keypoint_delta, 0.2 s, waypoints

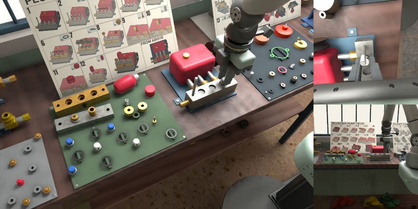R 208 551 508, 0 100 0, 45 0 -89, 16. Camera 621, 1 80 60, 100 -1 0

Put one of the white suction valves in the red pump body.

R500505500502500496498500504
